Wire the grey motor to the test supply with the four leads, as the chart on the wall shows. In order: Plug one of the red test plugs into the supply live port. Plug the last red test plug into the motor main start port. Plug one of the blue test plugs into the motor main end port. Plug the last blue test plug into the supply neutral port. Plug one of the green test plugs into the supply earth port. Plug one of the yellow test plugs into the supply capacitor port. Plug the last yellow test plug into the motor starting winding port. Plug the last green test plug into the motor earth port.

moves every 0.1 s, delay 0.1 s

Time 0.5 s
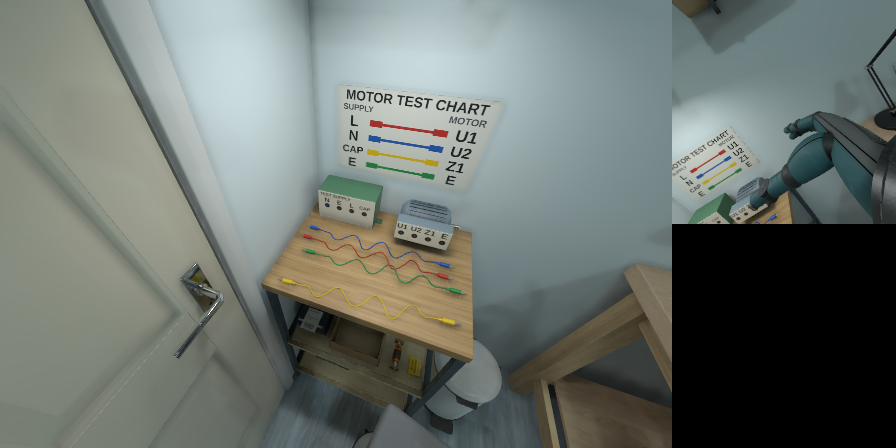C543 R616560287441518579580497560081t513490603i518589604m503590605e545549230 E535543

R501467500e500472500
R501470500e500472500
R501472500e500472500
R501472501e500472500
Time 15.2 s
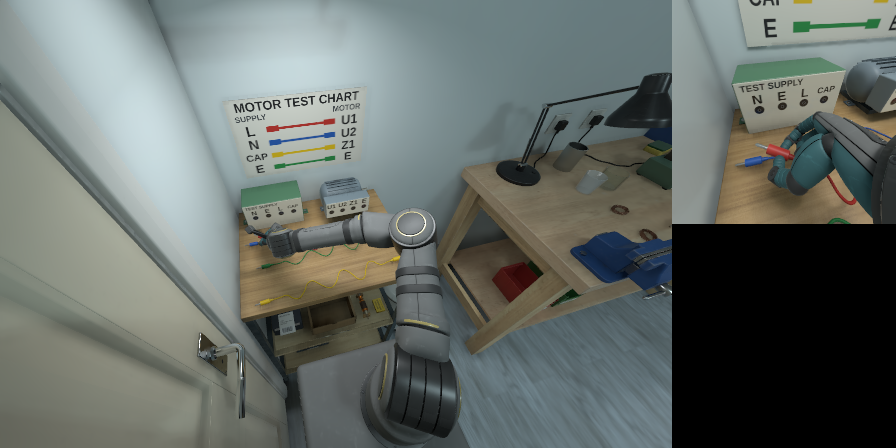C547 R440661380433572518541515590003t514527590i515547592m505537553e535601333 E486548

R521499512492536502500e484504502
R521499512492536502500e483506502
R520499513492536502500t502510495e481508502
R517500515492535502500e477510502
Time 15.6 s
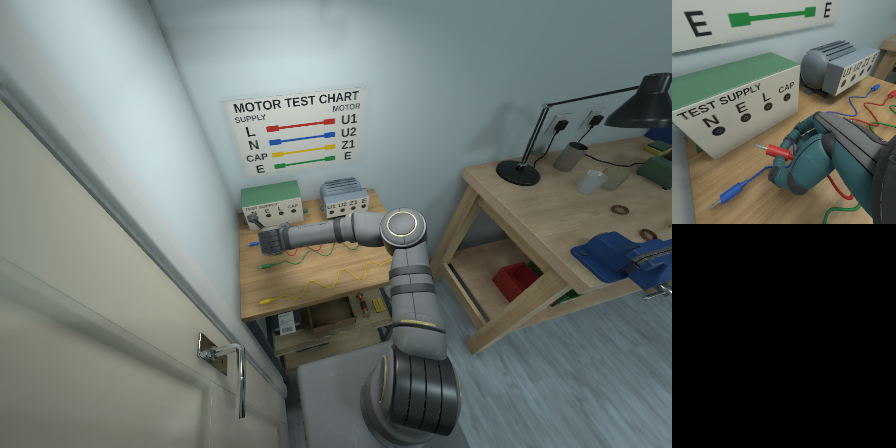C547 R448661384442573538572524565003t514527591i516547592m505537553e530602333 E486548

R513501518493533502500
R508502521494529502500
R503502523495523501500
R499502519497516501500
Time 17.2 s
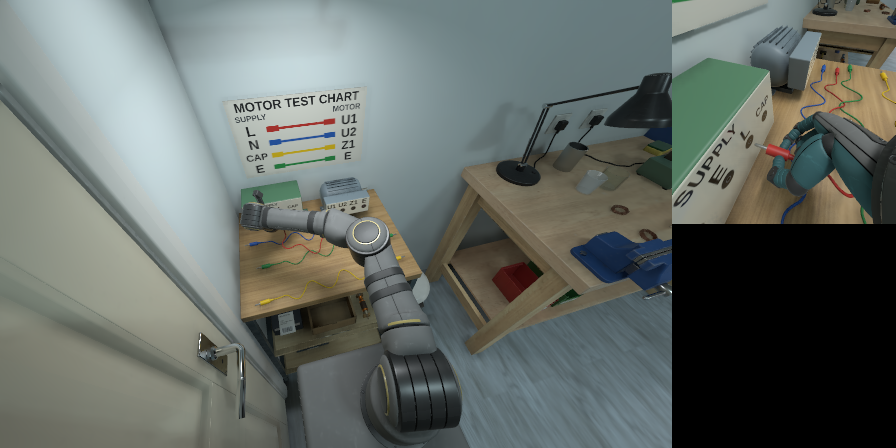C547 R451663397463577552593531520004t515526590i516547592m505538553e515608333 E486548

hold
hold
R500500504
R500500507
R499500509
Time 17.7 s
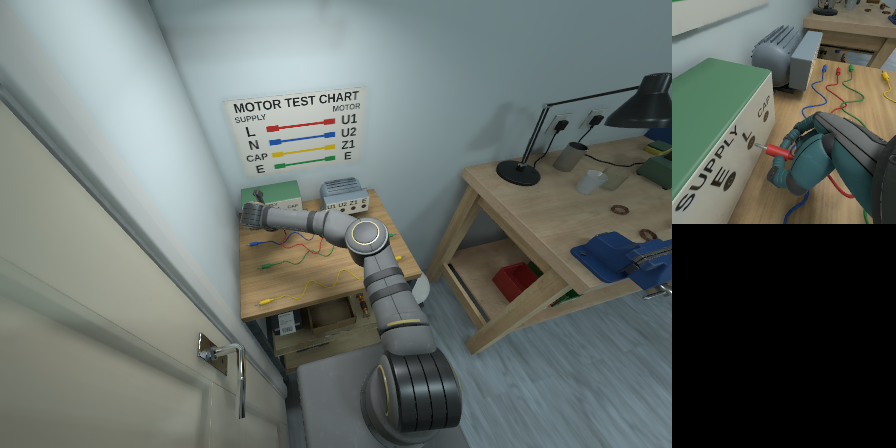C547 R451663398463577552593531520004t515526590i516547592m505538553e514608333 E486548

R499500509
R498500508
R499499507
R499499506t501506498
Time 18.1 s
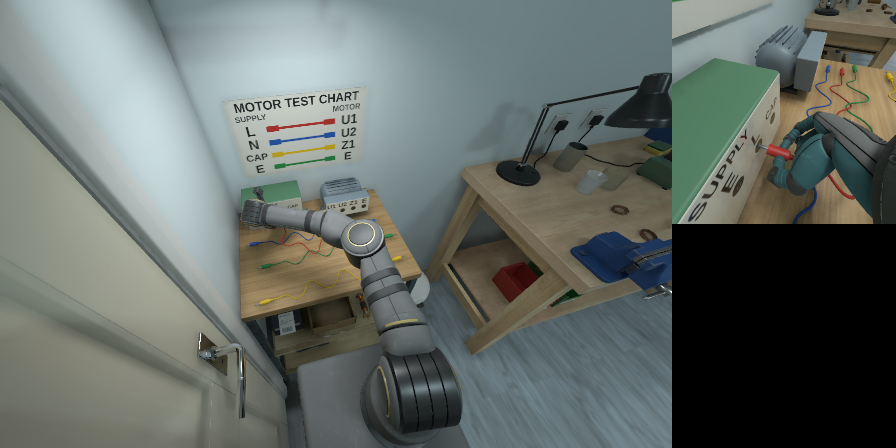C547 R451663401463577552593531520004t514526590i516547592m505538553e512609333 E486548

Ri500494497
R500500503t502507498m500500499
Rt502508497i501493496
Rt502509497i501492496
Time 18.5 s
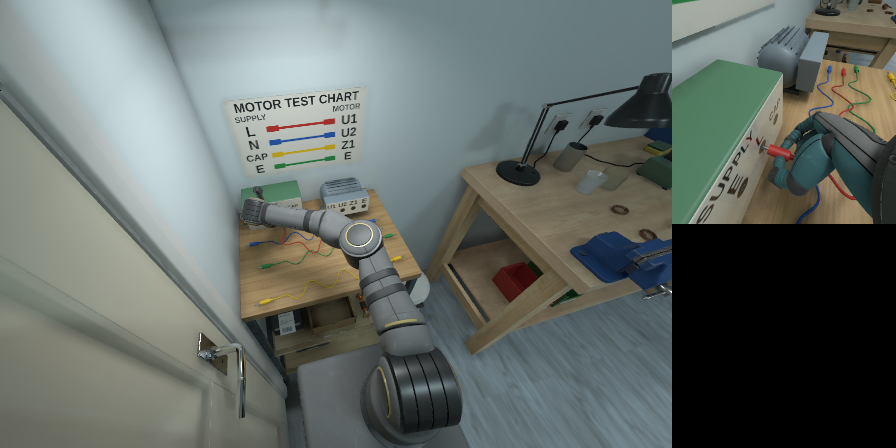C547 R450663401463577552593531521003t514527590i515547591m505538553e512609332 E486548

Rt502510496i502491495
R500500503
R499499505
R498499507
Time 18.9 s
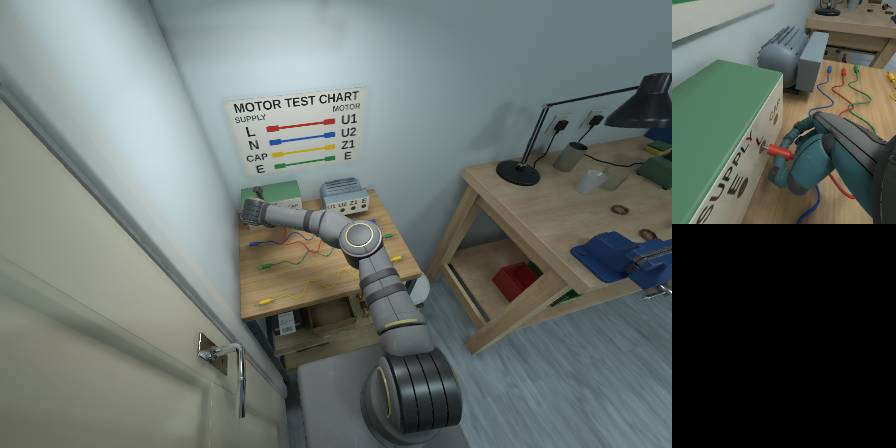C547 R450663402463577552593531520003t514527590i517547592m505538553e511609332 E486548

R498499507
R498499507t502505498i500495497
Rt501500500i500499500
Rt501499500i500501500
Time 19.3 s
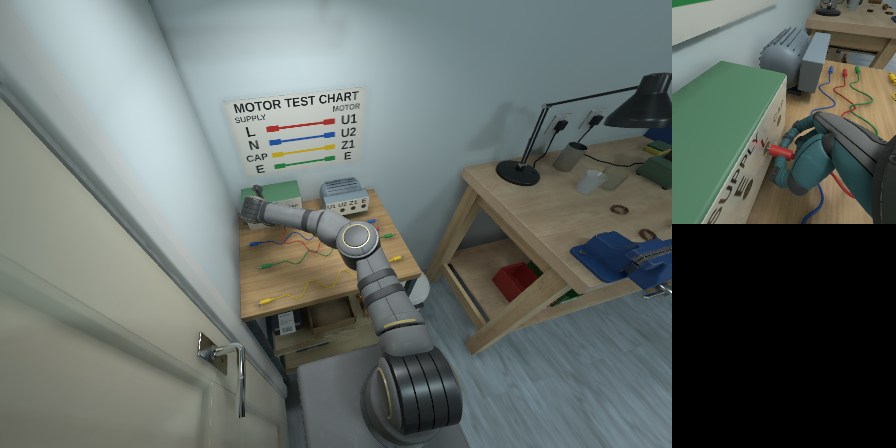C547 R450662403463577553593531520004t514527590i517548592m505538553e509609332 E486548

Rt500498500i500501500
Rt500497500i500502499
Rt500497501i500502500
Rt500497500i500502500
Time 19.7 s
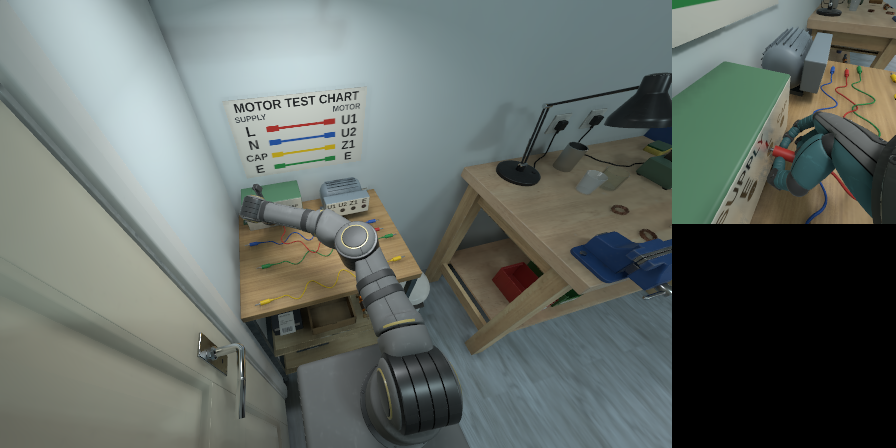C547 R450662404463577553593531520008t514524590i517550591m505538553e509609332 E486548

Rt501500500i499504500m500499502
Rt501502500m500499505
Ri498502500m500498506
Rm500498504
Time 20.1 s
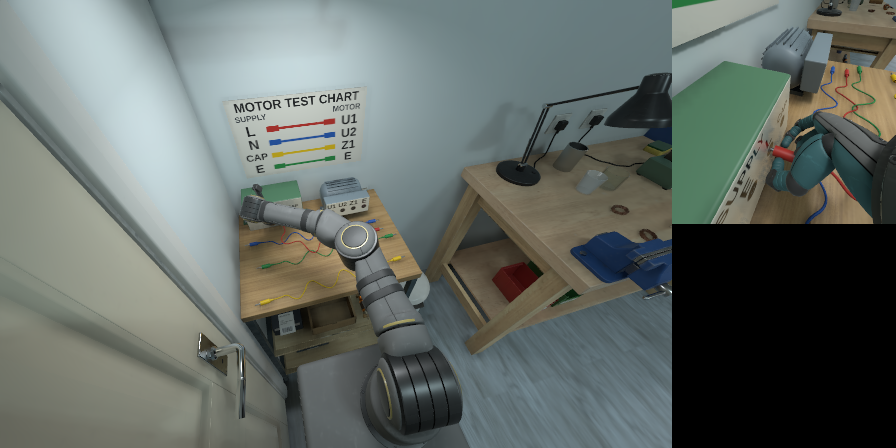C547 R450662404463577552593531521008t515525590i516554591m505537556e509609332 E486548

Rm500499504
Rm500500504
Rm500500504
R501501500m500501505
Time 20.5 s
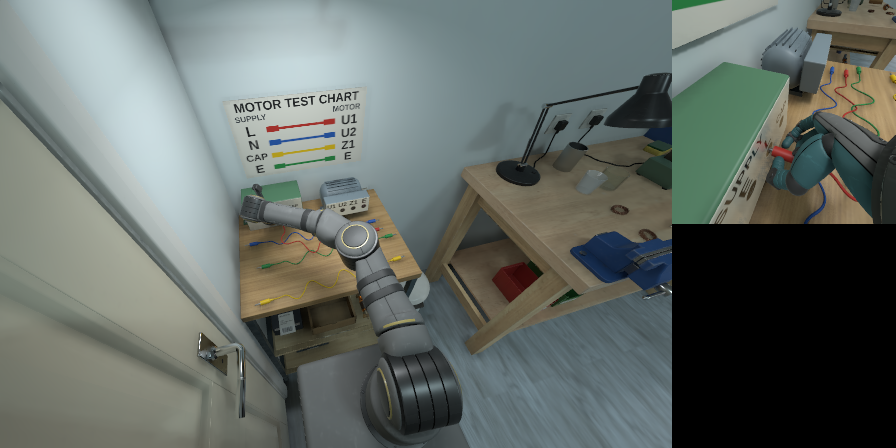C547 R450662403463577552593531521007t515525590i515554592m505535558e509609332 E486548

R503501494
R505501486m500502505
R504500481
R502498480m500501501
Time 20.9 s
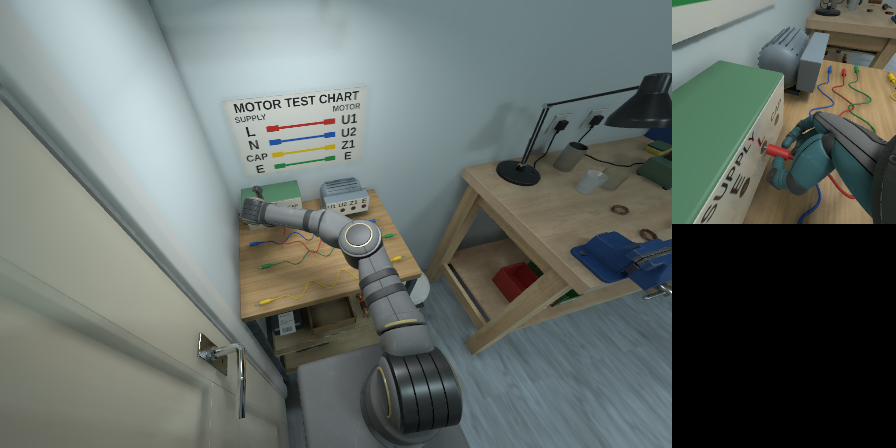C547 R451662400463577553593531521008t515525590i515554592m505537563e513608332 E486548

R498496485
R495496492m500500498
R495497498m500499499
R496498502
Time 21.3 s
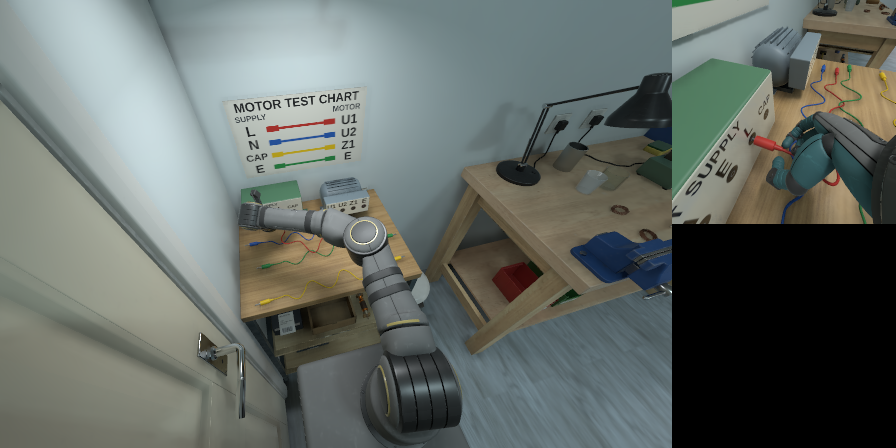C547 R449661396463577553593531521008t515525590i515554592m505537562e513607332 E486548

R498499506
R498499509i499500500
R498500510
R498500510
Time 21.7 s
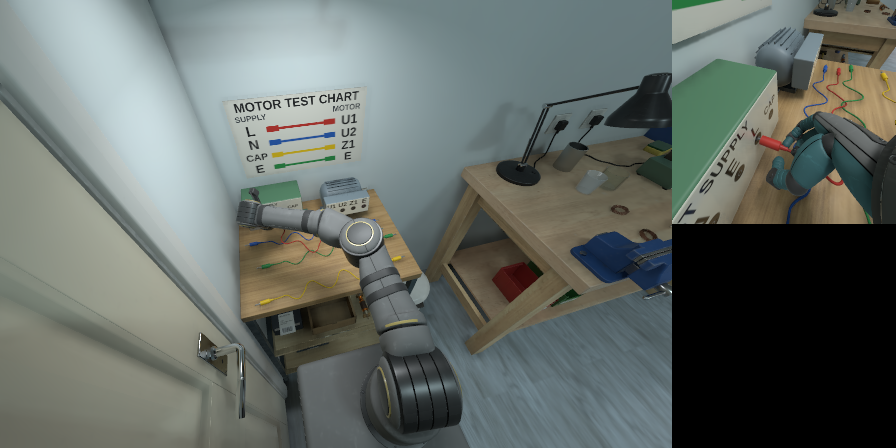C547 R448661398463577552593531520008t515525590i515554591m505536562e511607332 E486548

R498500512
R498500512t500502500i500498501
R499500510t500504500i500496501
R500500509
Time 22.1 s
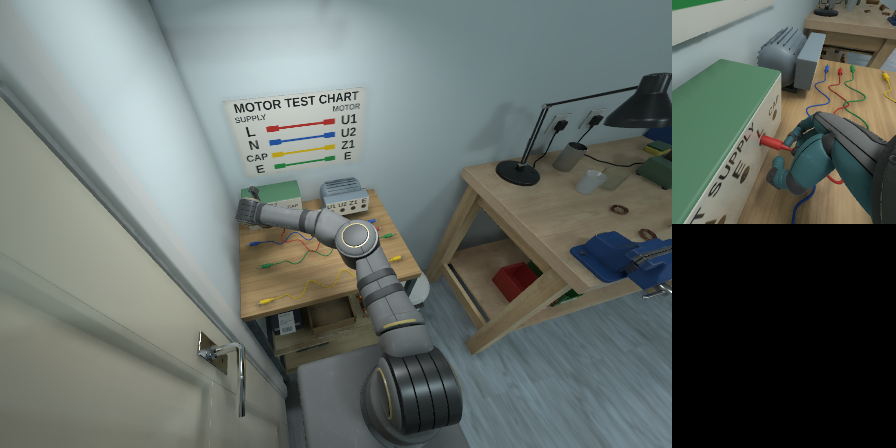C547 R448661400463577552593531520006t515527590i515554591m505536562e509608332 E486548

R501501509
R503502509i501496501
R504502509t500501500i501496501
R505502509t500502500i501496501
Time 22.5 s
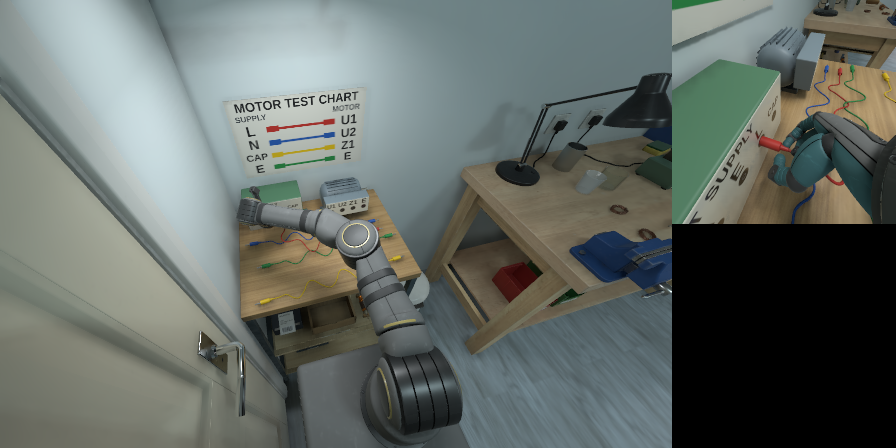C547 R449662400463577552593531520002t515529590i515551590m505536562e510608333 E486548

R504501509t500502500i500497501
Rt500503500i500497502
R502500508t500503500i500497502
Rt500503500
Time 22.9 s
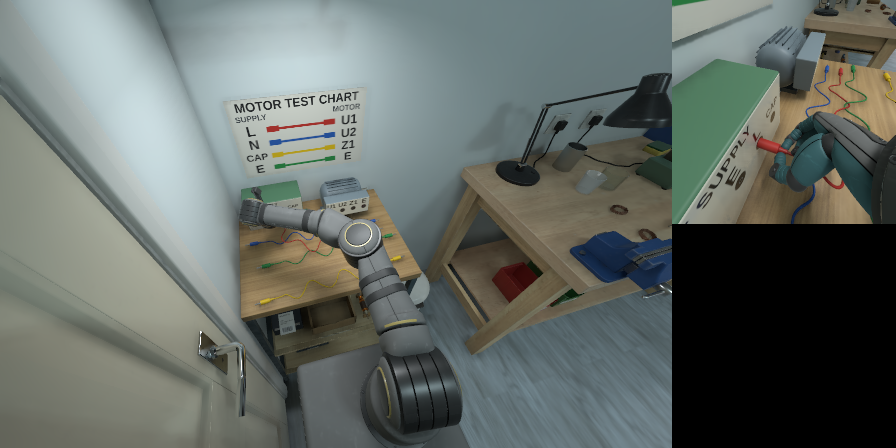C547 R450662400463577552593531520000t515531591i516547590m505536562e511608333 E486548

Rt500499500i500497502
Ri500497501
R501500506i500497501
R501500503i500497501
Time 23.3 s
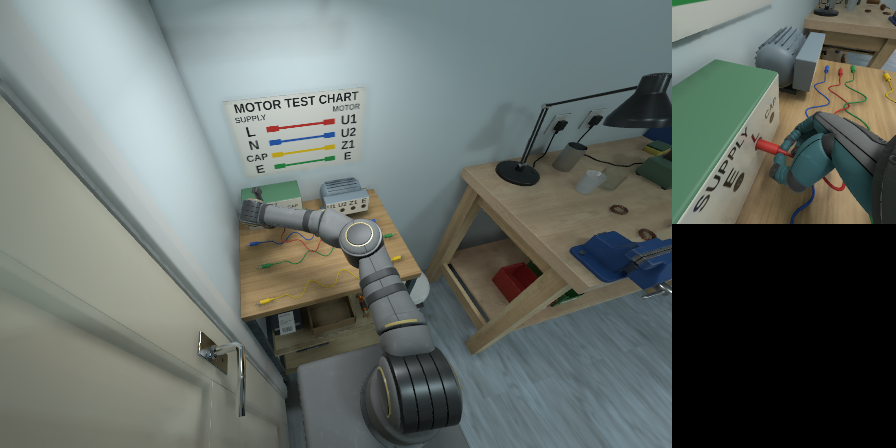C547 R450662400463577552593531520000t515530591i516546590m505536562e511608333 E486548

R501499501i500497501
R501499499i500497501e504502501
R501500499t500497499i499509501
Rt500491499i498516500
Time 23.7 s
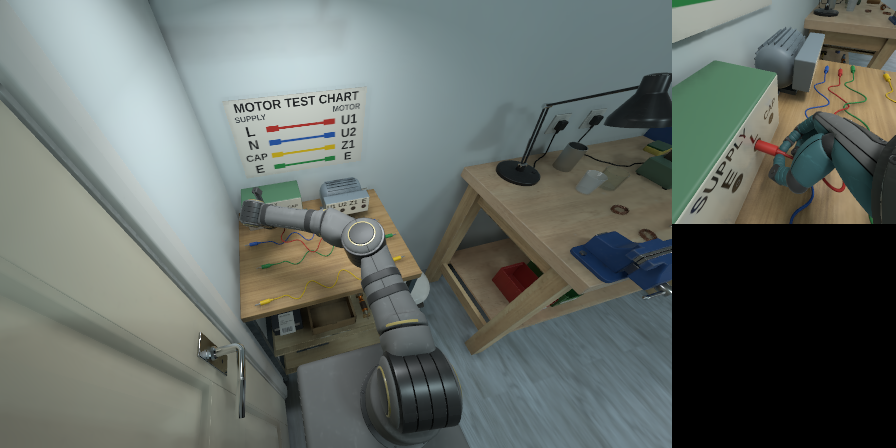C547 R450662399463577553593531521000t515529591i516545592m505536562e513608333 E486548

Rt500492500i498517499
Rt500495500i499507499
Ri500499500
R501499500
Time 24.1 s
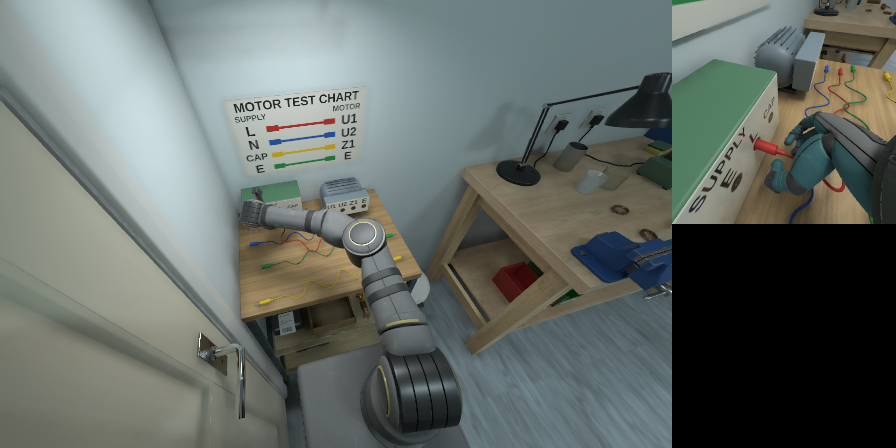C547 R451662399463577552593531520014t515522591i514559591m505536562e513608333 E486548

hold
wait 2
R501498499
R502496496
R505491491499498499500
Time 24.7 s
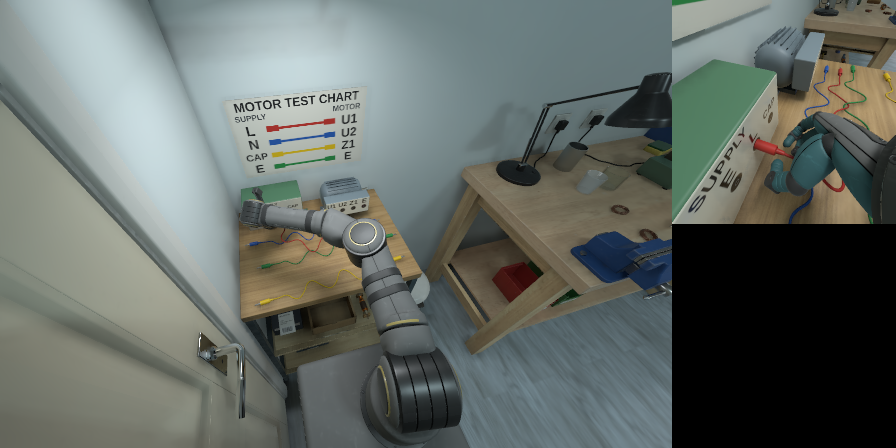C547 R451662399463577552593531520012t515522591i514557592m505536562e514608333 E486548

R508486486498496496500
R512479482497491492500
R517475480496487487500
R525477481494481483500
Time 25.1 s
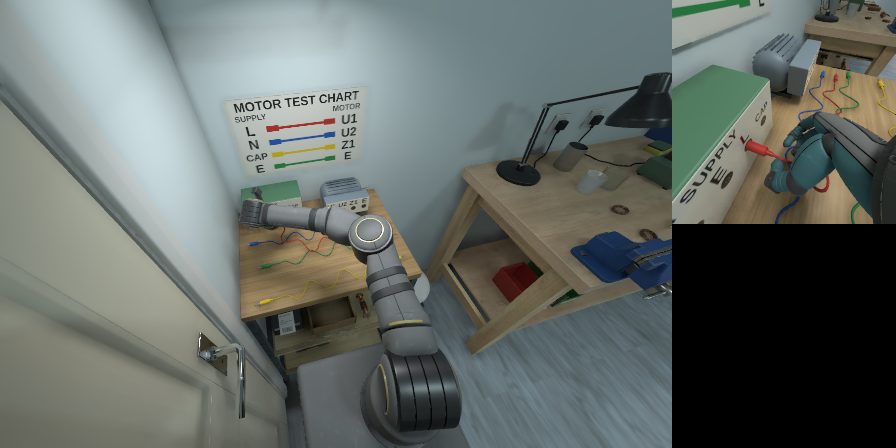C547 R453657394464580549593526526012t515522591i514557592m505536562e519603333 E486548

R532481484493477479500
R539487489492474476500
R543492493491473475500e534482495
R546496495491473474500
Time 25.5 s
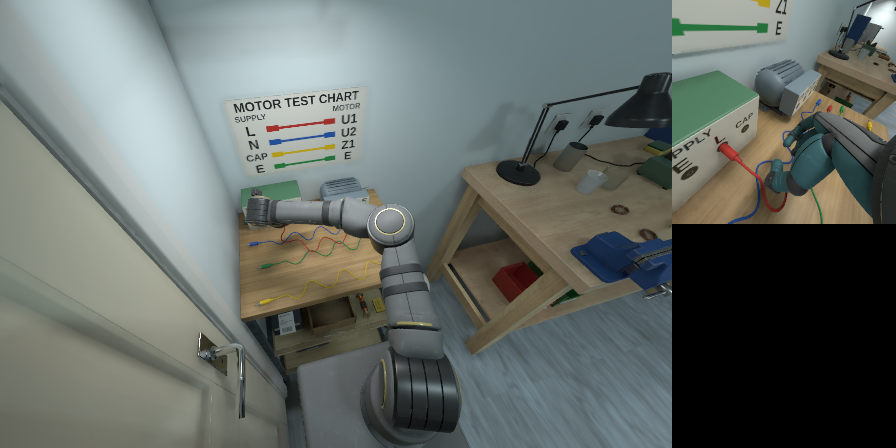C547 R464651389473590534587507548012t515522591i514557592m505536562e529595332 E486548

R546498496491472474500
R546498496491472473500
R545499496491472473500
R545501498491472474500e527485488
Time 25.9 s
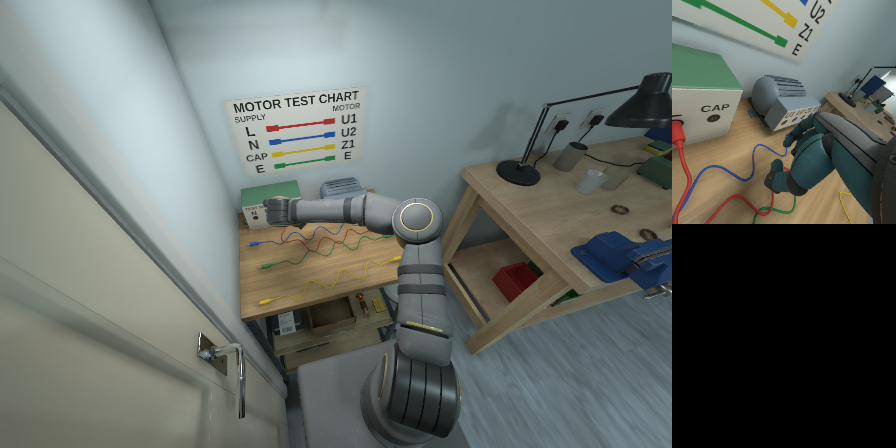C547 R480651387494598519567490574012t515522591i514557592m505536562e539589328 E486548

R544505501491472474500e527488488
R544510506491472474500
R543514511491472474500
R541516513491472474500
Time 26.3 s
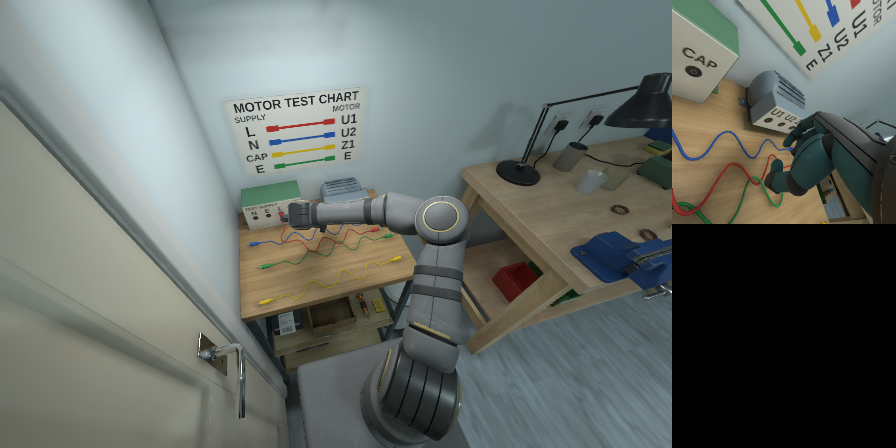C547 R495653387519598512535482592012t515522591i514557592m505536562e548585325 E486548

R541518515491472474500
R541519515492471474500e514498493
R541520515492472474500e514499493
R538518513492474476500e513500494
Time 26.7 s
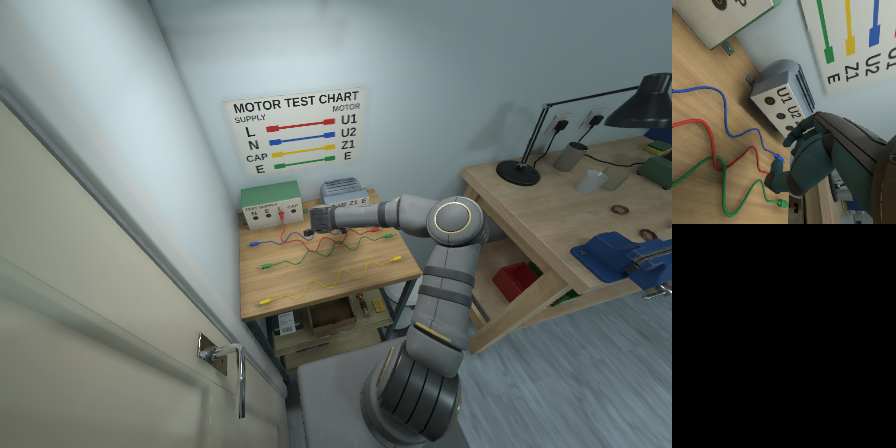C547 R509659392543589512499487599012t515522591i514557592m505536562e552584322 E486548

R534516512493477479500
R526512509495482484500
R519508506497488489500
R510504503498493494500
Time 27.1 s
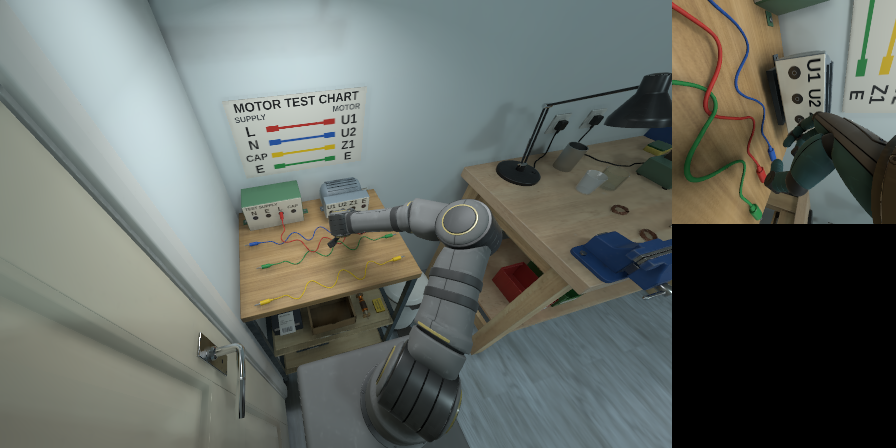C547 R520664396559579519472498596012t515522591i514557592m505536562e555584321 E486548

hold
hold
hold
hold
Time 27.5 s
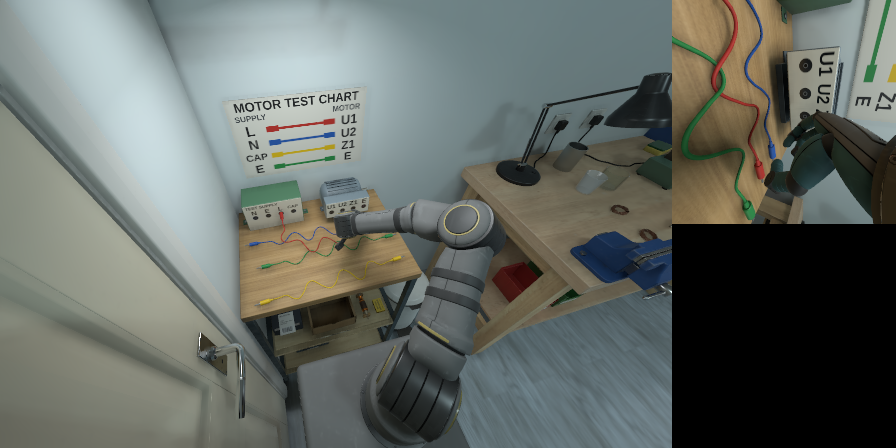C547 R522664396561577521468500595012t515522591i514557592m505536562e555584321 E486548

hold
hold
R500501500
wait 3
R505502502500501500500
R511506504500503500500
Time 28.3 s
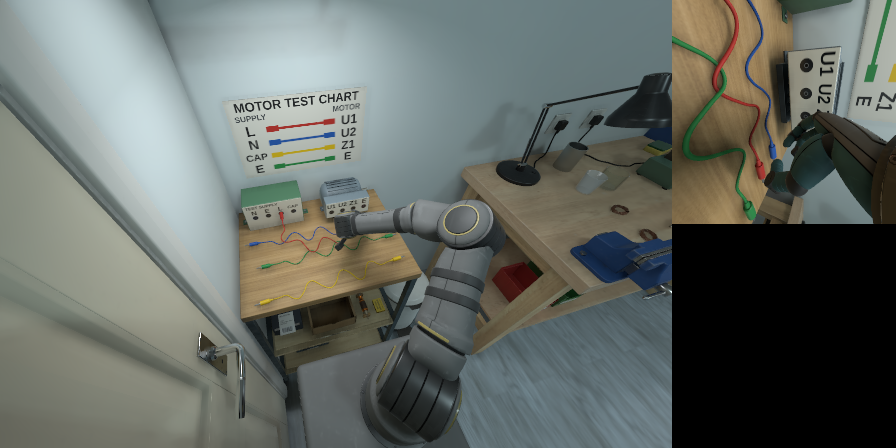C547 R522665397561577520468500595012t515522591i514557592m505536562e555584321 E486548

R519513507500504500500
R524519508500505500500e507514504
R521522507e506516505
R516522505e505516505
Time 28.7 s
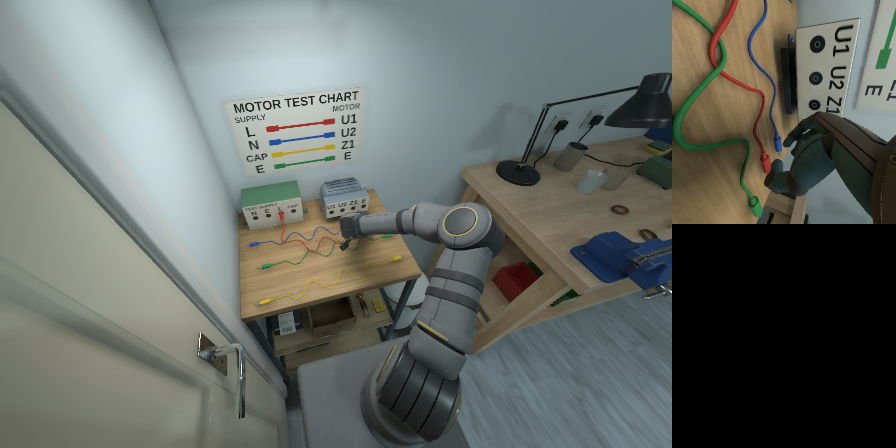C547 R529670399562577517473500596012t515522591i514557592m505536562e557588322 E486548

R511518503
R510512503t500503500i500497500
R508507502t500505500i501495500
R506505502
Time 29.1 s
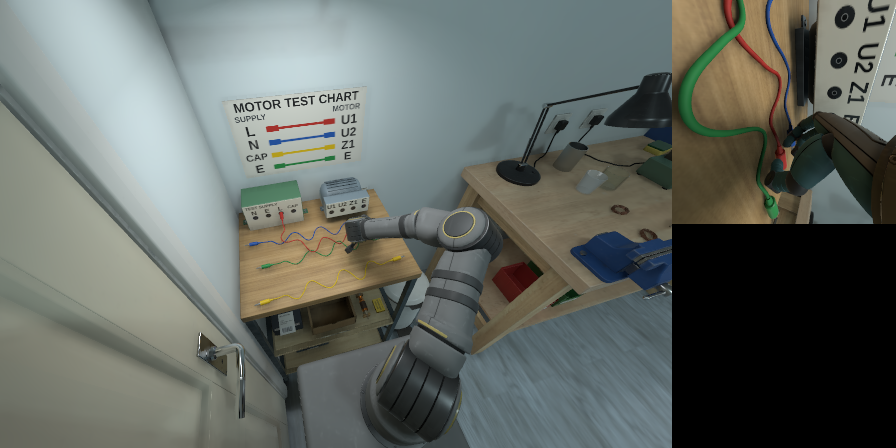C547 R532675400562577517473500596009t515524591i515555592m505536562e558590323 E486548

R504503501i501495500
Ri500495500
Rt500501500
Rt500502500
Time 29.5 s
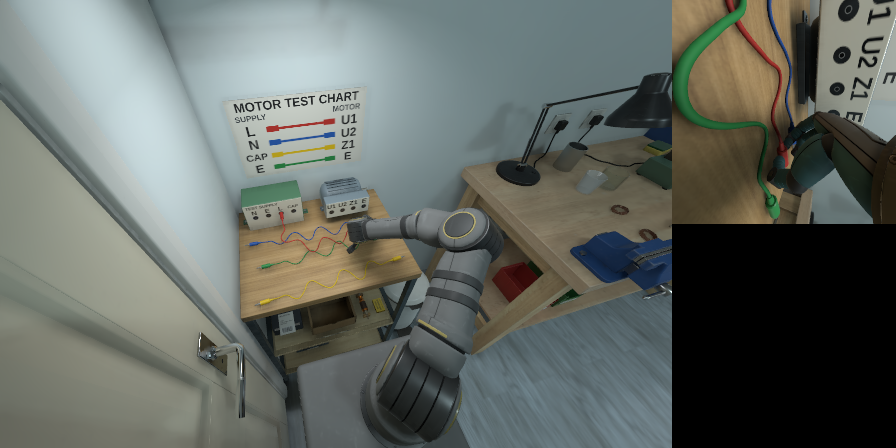C547 R533675400562577518473500596004t514527590i515550591m505536562e558591323 E486548

Rt500501499i500498499
Rt501504498i501495498m500500498
Rt501507496i501492496m500500497
hold
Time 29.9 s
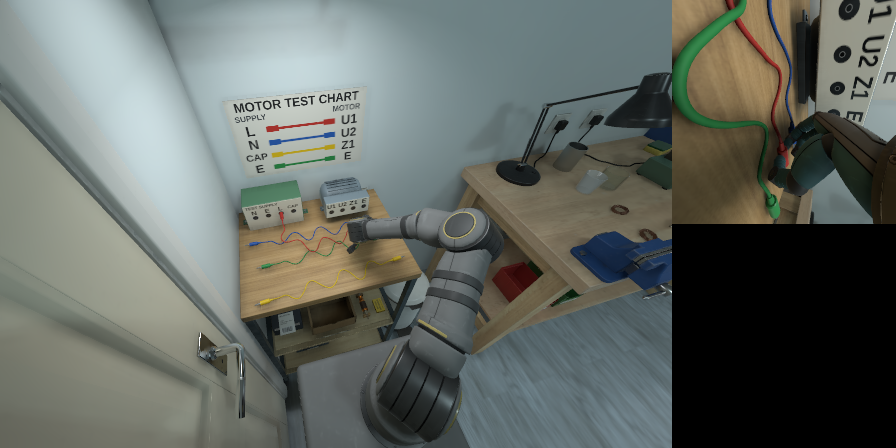C547 R533675400562577517473500596003t514528590i515549591m505536561e558591323 E486548

Rt501508497i501491497m500500497
Rm500500497
R501500499
R501499499i502491496m500500497
R499492499500498499500
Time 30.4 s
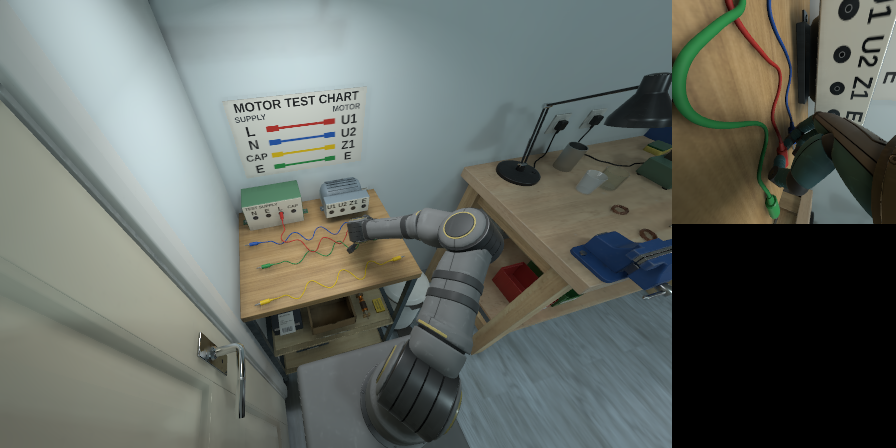C547 R533675400562577517473500596003t514527590i515549591m506536557e558590322 E486548

R496483499499494499500
R490473498498487498500t501506498i501494497m500500498e504479487
R485466497496479497500t501503499i500497498e505473481
R479466495495472495500m500501499e505471479
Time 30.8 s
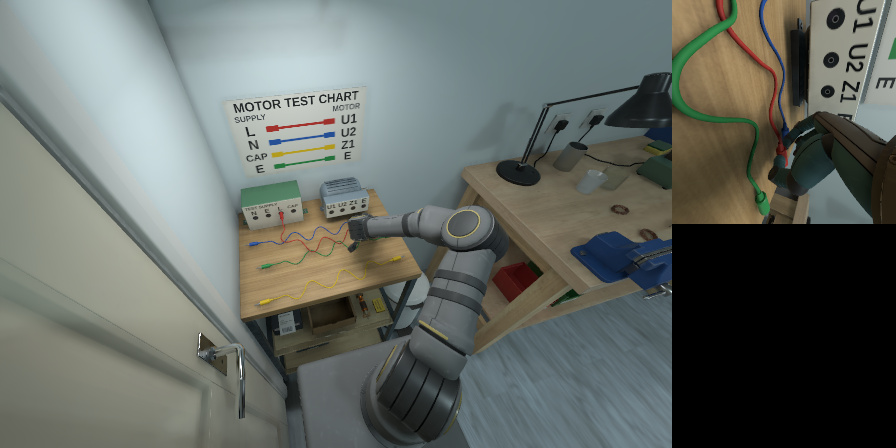C547 R531669400561576522465502594003t514527590i516548592m506536554e559585319 E486548

R475471493494467494500m500501499
R472479491494465494500t500504498i500496498
R470486490494464495500t501505497i501495497
R470491489494463495500t501506497i501494497
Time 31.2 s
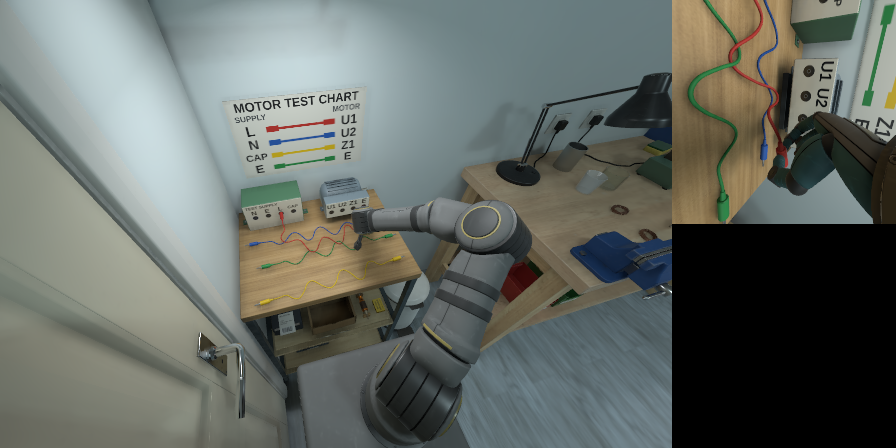C547 R523660398555574539434511574003t515527590i515549591m506537553e559576313 E486548

R470493488493463495500t501507497i501493496e472471488
R471495489493466495500t501508497i501492496e455466489
R475495491494470495500e438465490
R478493494496475497500t501509496i502491496e432471490
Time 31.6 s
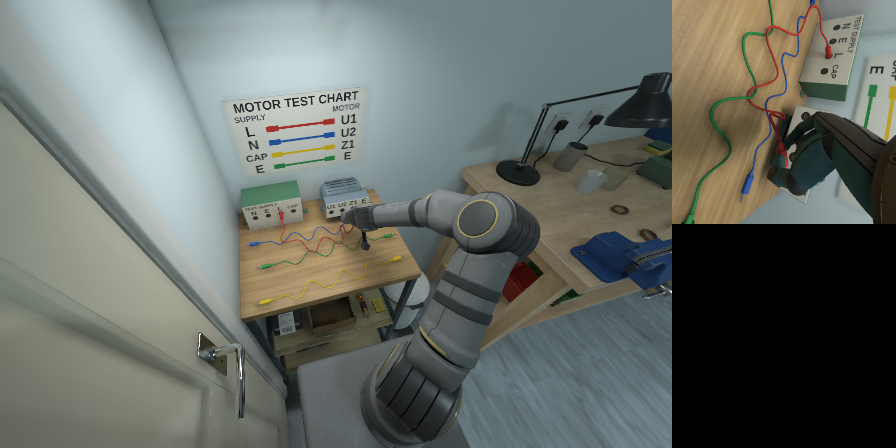C547 R513659394541575553411521540003t515527590i515548591m506537553e547566309 E486548

R480490496497476498500e440479490
R477489494496473497500t500508497i501493497
R476493493494469495500t500505498i500496498
R477500497493468494500t501504499
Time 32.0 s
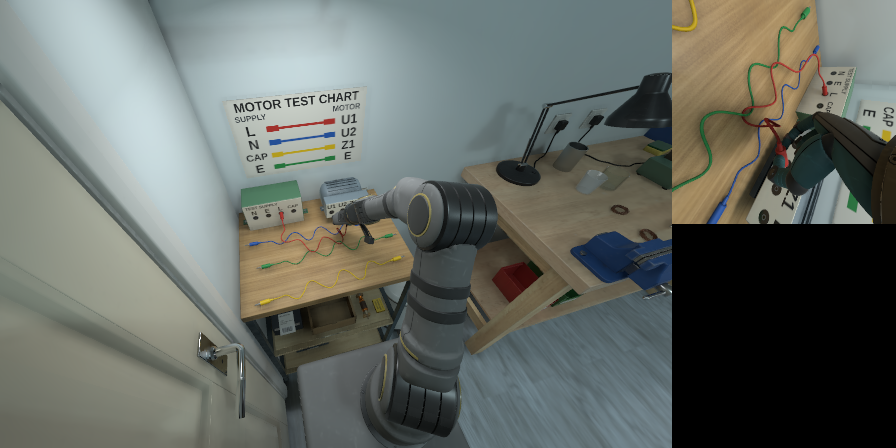C547 R505656393526575560404525511003t514527590i516548592m506537553e530560307 E486548

R480508504494471495500
R485514512495477496500t501505498i500495497
R490516516497483497500t501507497i501494497
R494514515498489498500t501508496i501493496
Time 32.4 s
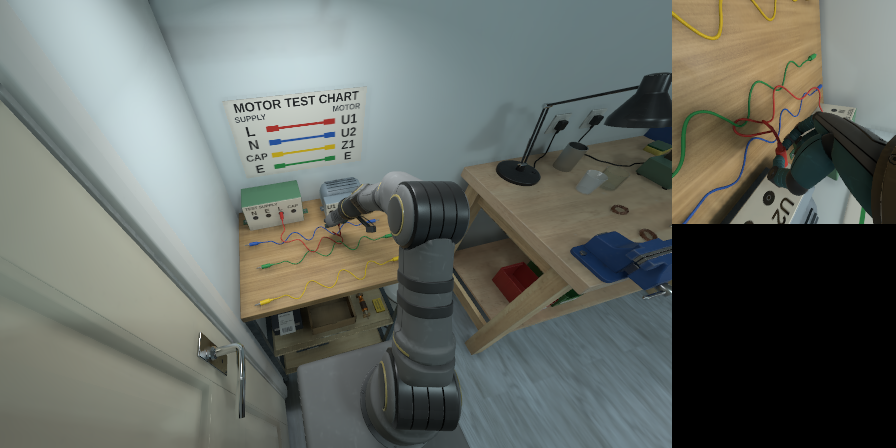C547 R497658394511578561407530479003t515527591i515548592m506537553e527566313 E486548

R497509511t501509496
Ri501492496
Rt501506497i501495497
Rt501504498i501496498
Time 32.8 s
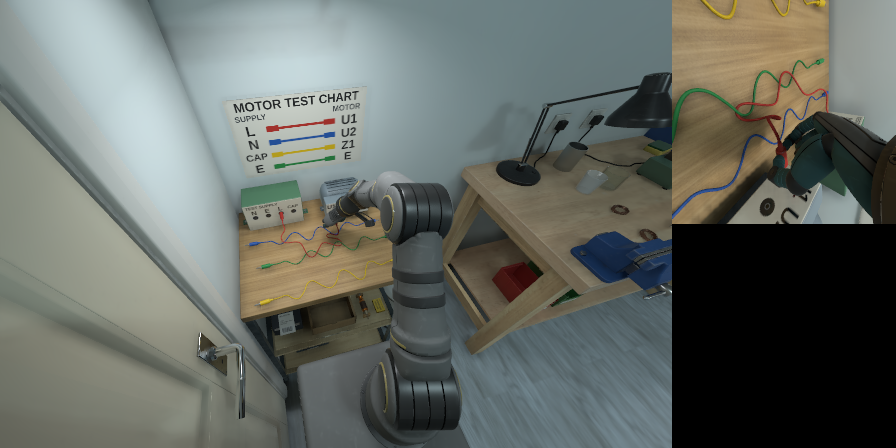C547 R496661398508579561409531472003t515527590i515548592m506537553e526569316 E486548

hold
hold
R499500502503499501500t500505498
R498500504505498502500
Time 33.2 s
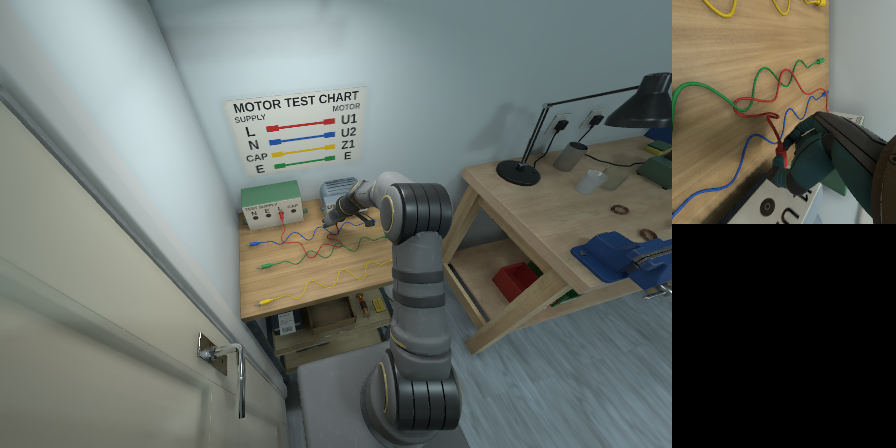C547 R496661398508579561409531472004t515527590i516548592m506537553e527569316 E486548

R499500504505498502500
hold
hold
hold
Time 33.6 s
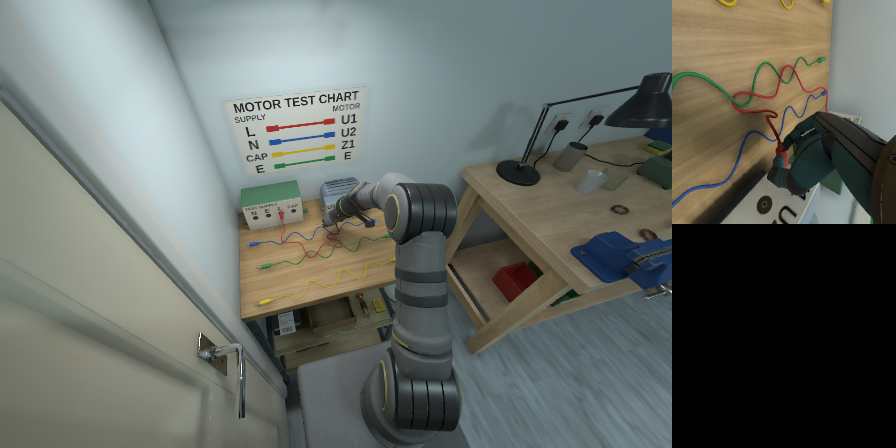C547 R496661399505576565409531472003t515527590i516548592m506537553e528569317 E486548

hold
R500499503
R499498506
R498498508
R498499508
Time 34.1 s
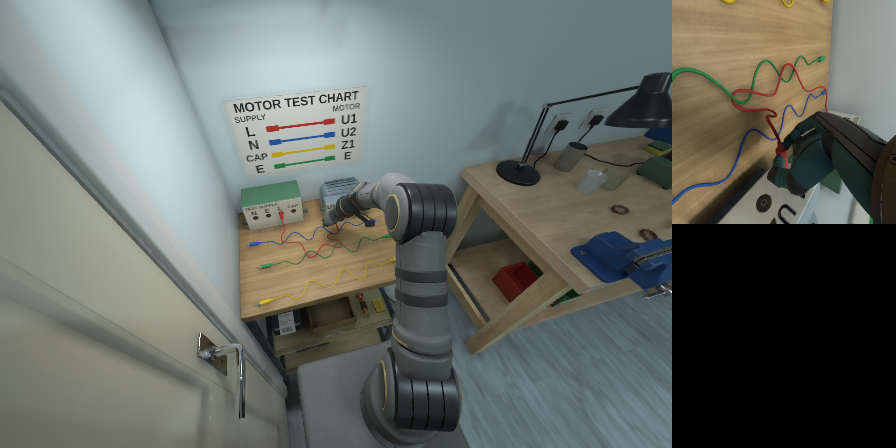C547 R495661400505576565409531472003t515527590i516548592m506537553e528570317 E486548

R498499508
R499500507
hold
hold
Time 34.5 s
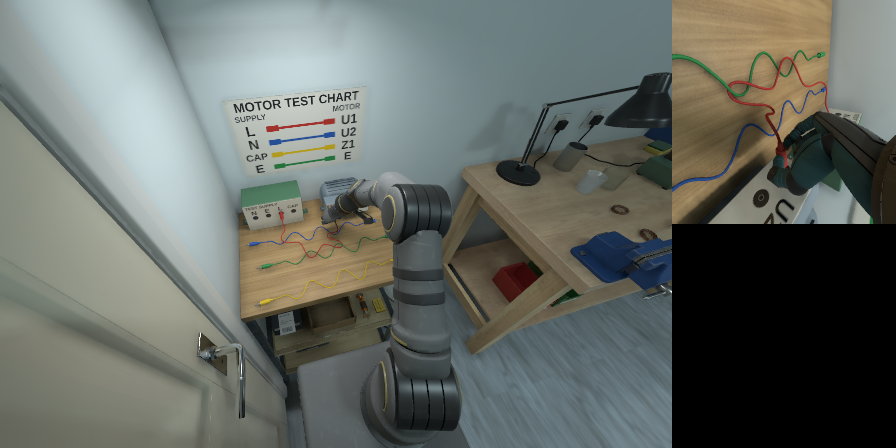C547 R495661402505576565409531472004t515527590i516548592m506537553e527571319 E486548

Rt500506498i501494497
Rt500507498
Rt500508497i501493496
Rt500509496i501492495
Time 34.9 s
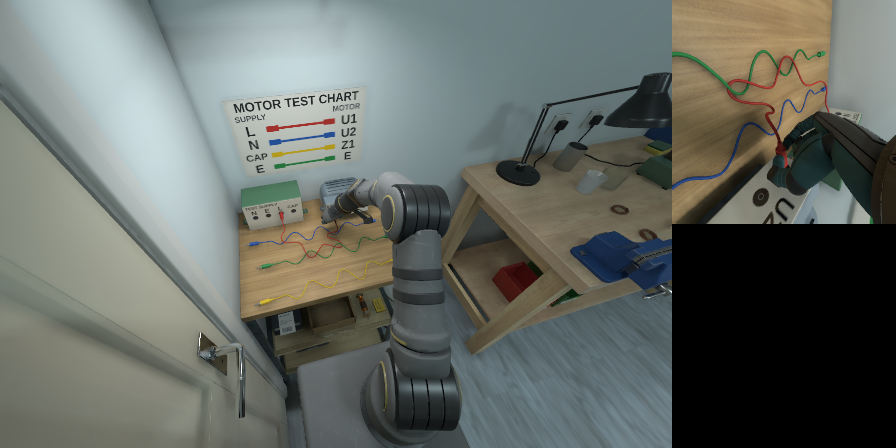C547 R495661403505576565409531472003t515527590i516548591m506537553e527571319 E486548

R499500504t500510496i501491495
R499500506i502491495
R498500508
R498500508
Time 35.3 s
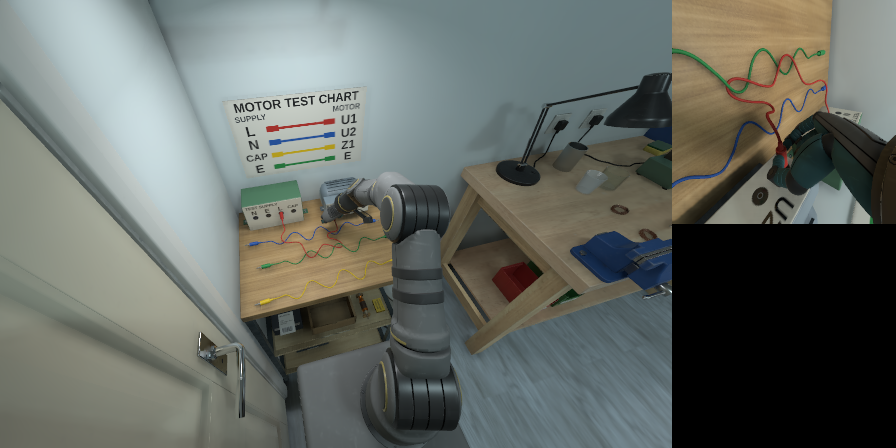C547 R494661404505576565409531472003t515527590i516548591m506537553e527572319 E486548

R498500506t500505498i500495498
R499500505t499500500i499500500
Rt499499500i499501500
Rt499498500i500502500
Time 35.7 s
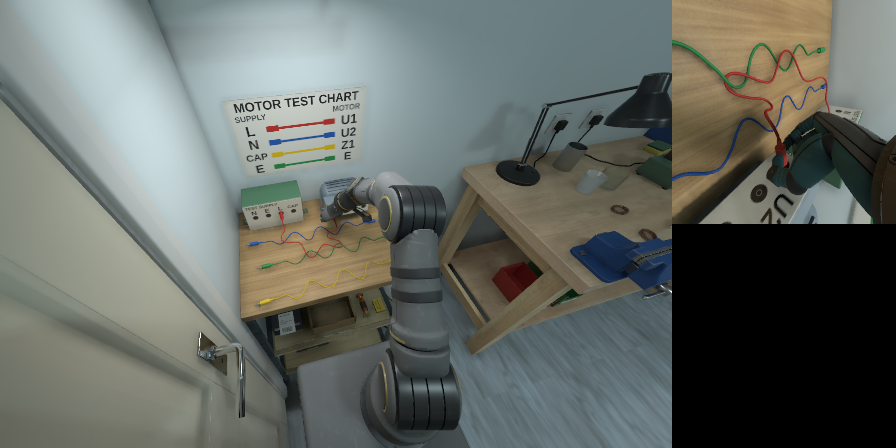C547 R494661405505576565409531472004t515526590i515549592m506537553e527573320 E486548

Rt500497500i500502500
Rt500497500i500502500
Ri500502500
Rt500501500i500503500m500499504
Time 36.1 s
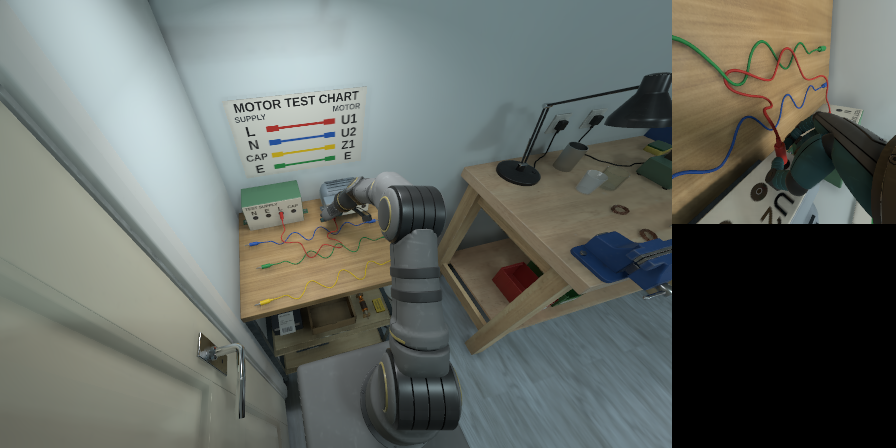C547 R494661405505576565409531472009t515523590i515551592m506537553e527573320 E486548

Rm500500505
Rm500500506
Rm500500505
Rm500500504
